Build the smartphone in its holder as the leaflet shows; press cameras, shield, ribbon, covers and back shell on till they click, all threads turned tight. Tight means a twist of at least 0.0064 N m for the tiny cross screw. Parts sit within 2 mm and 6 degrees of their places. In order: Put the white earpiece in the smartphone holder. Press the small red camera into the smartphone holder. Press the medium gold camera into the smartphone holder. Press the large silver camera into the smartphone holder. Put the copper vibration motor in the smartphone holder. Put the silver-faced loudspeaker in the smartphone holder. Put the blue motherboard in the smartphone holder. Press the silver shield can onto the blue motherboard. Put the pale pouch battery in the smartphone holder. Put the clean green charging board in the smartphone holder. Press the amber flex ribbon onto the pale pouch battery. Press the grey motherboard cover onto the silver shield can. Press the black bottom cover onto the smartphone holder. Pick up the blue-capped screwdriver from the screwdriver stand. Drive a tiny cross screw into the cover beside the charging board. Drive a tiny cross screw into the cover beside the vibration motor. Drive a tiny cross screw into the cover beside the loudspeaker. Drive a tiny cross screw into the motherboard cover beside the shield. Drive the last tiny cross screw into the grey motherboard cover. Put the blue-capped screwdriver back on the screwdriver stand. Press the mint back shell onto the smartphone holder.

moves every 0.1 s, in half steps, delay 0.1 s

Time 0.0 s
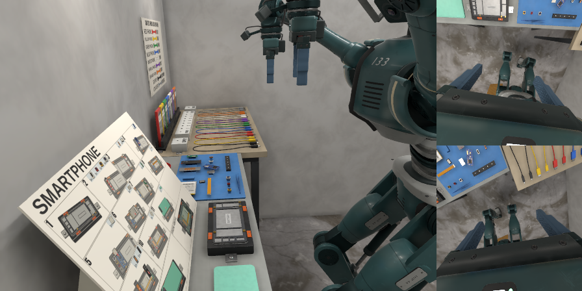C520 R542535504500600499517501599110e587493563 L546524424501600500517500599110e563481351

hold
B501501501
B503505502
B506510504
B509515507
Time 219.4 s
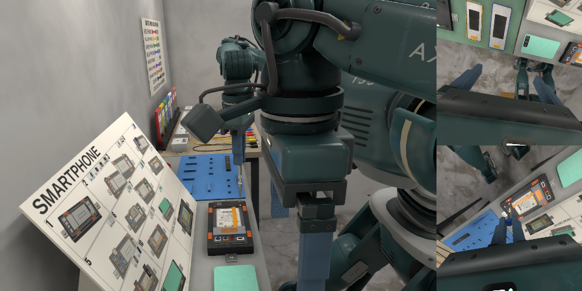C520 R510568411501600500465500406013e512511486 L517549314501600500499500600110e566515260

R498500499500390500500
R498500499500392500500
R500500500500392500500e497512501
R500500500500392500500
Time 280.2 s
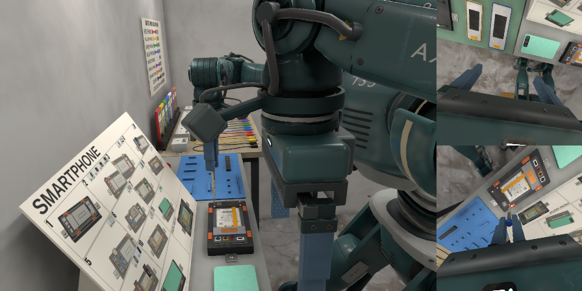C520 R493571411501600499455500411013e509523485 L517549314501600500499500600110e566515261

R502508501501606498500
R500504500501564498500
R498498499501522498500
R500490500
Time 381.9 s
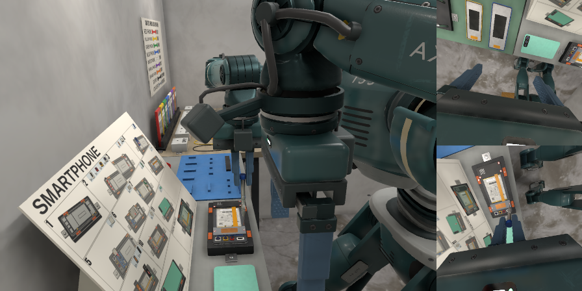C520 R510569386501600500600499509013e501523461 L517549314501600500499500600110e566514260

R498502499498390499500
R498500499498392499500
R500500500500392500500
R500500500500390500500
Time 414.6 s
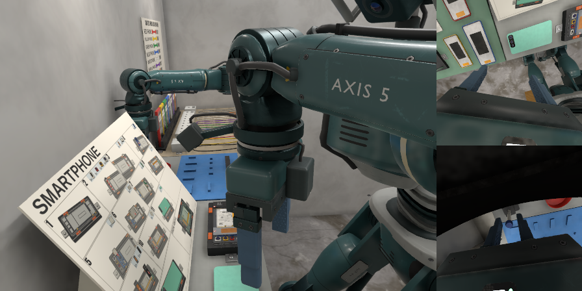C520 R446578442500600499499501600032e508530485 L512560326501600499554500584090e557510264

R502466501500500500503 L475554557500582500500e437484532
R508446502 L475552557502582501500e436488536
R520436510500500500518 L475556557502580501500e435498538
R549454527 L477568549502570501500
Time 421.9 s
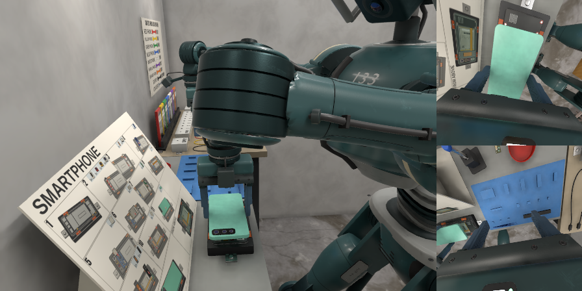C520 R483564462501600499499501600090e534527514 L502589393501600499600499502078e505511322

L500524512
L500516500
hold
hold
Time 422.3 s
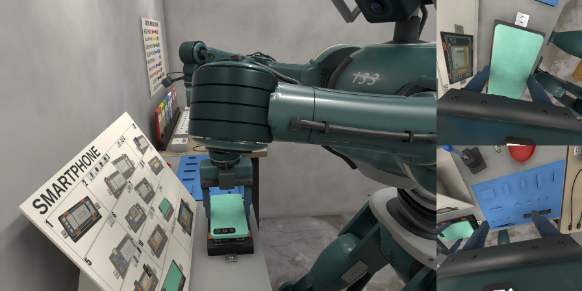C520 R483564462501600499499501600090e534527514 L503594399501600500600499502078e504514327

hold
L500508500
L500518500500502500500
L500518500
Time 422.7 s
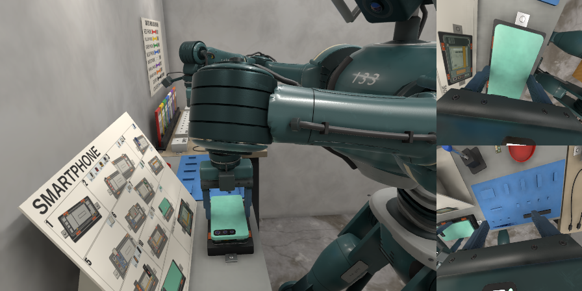C520 R483564462501600499499501600090e534527514 L503595399501600500600499501078e503515327

L500510500
L502504501e500494507
L500502500e501490505
Le501498503
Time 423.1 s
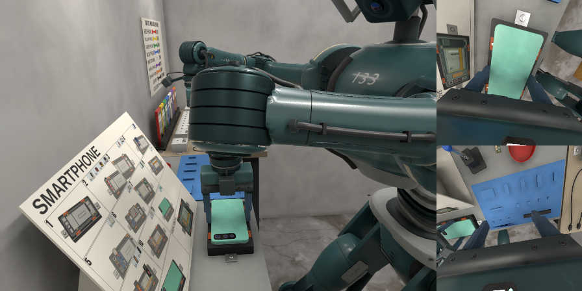C520 R483564462501600499499501600090e534527514 L503597399501600500600499501078e503515328

hold
L500502500500500500500
L501506498
L502510497
L504516498
L505522496
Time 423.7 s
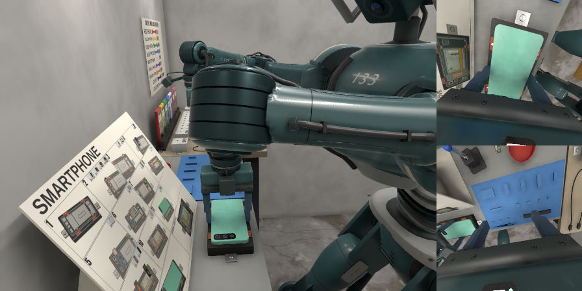C520 R483564462500600499499501600090e534527514 L503598399501600500600499501078e503515328

hold
hold
L502510497
L500502500
L500498500
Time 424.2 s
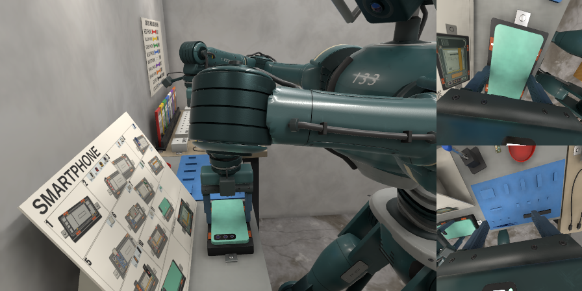C520 R483564462500600499499501600090e534527514 L503598399501600500600499501078e503516328

L500496500
hold
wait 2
L500498500497500501510
L500500500497500501504
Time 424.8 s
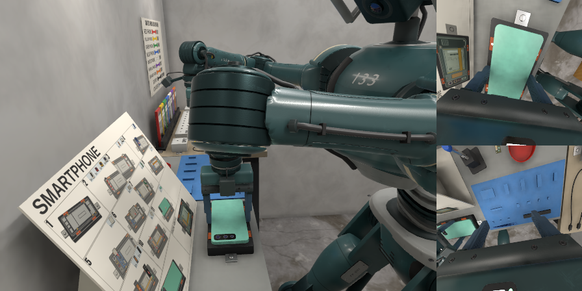C520 R483564462501600499499501600090e534527514 L503598399501600500600499501078e503516328

L500498500
L501490498
L501474498
L501452498
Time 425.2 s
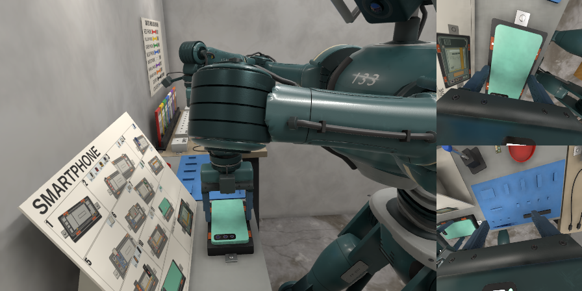C520 R483564462501600499499501600090e534527514 L503596399501600499600499501082e503515328

L502434492
L512434465e517458456
L520444435e524460428
L526458418e531472414
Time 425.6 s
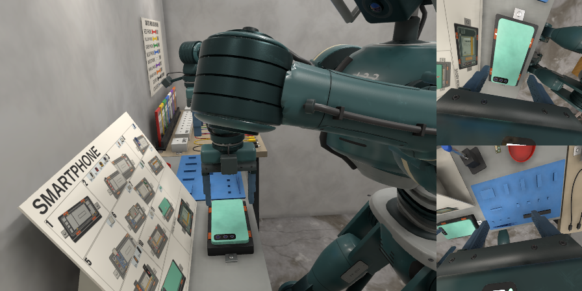C520 R483564462501600499499501600090e534527514 L505582393501600499600499501082e506508323

L529468413e537482408
L531472409e543488405
L530474411e550490409
L529476413e556496410
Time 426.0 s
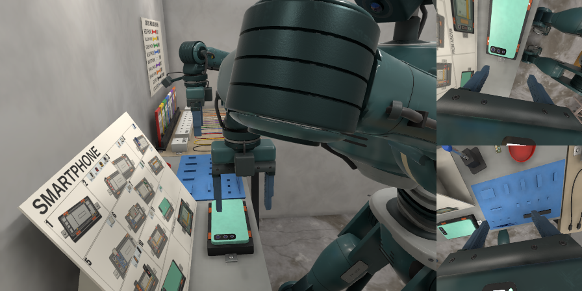C520 R483564462501600499499501600090e534527514 L510576376500600499600500501082e514503303

L526478418e559502417
L521482438e550502437
L514490462
L504496481
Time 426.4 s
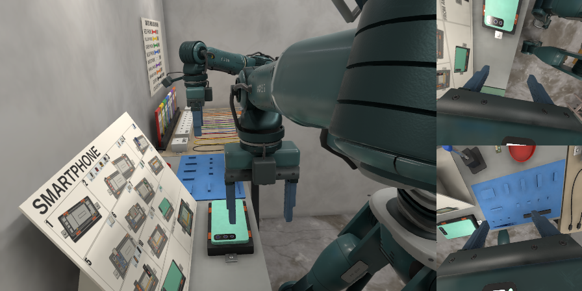C520 R483564462501600499499501600090e534527514 L516570358500600499600500501082e526503285

L501498494501500498500
L500500500
L500502500500500500500
hold
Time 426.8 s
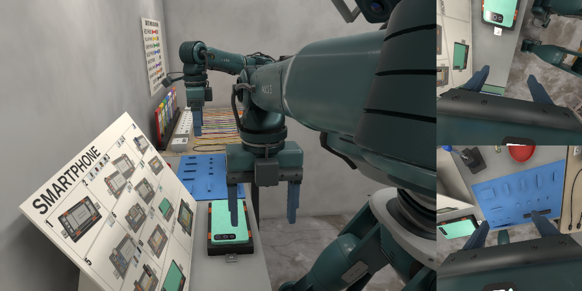C520 R483564462501600499499501600090e534527514 L516570356501600500600499501082e528504283

L500500500
hold
hold
hold
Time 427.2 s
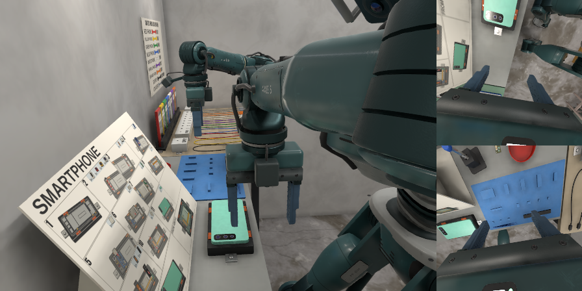C520 R483564462501600499499501600090e534527514 L516570356501600499600499501082e528504283

hold
hold
hold
hold
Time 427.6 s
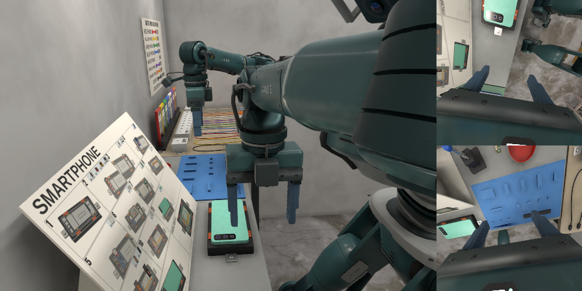C520 R483564462501600499499501600090e534527514 L516570356501600499600499501082e528504283

done
